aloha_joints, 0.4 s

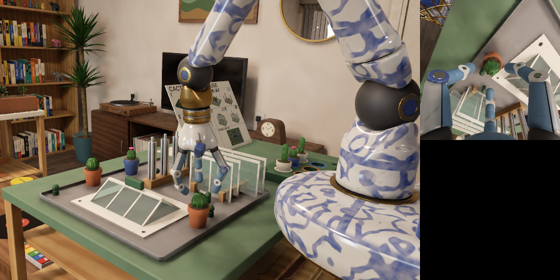R joints -53 30 -35 124 22 37 -9, 395 117 108, -4 -9 -99, 98 19 -6, 61, tips 0 -39 146, 33 19 146, -33 19 146. Torso joints 589. Base. Camera -59 727 410, 56 -79 -25, -80 -59 6
[-0.917, 0.524, -0.619, 2.167, 0.376, 0.640, -0.149, 0.43, 0.000, -0.039, 0.146, 0.033, 0.019, 0.146, -0.033, 0.019, 0.146, 0.589, 0.000, 0.000, 0.000]

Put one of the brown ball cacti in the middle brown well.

[-0.866, 0.569, -0.571, 2.161, 0.412, 0.603, -0.194, 0.43, 0.000, -0.039, 0.146, 0.033, 0.019, 0.146, -0.033, 0.019, 0.146, 0.589, 0.000, 0.000, 0.000]
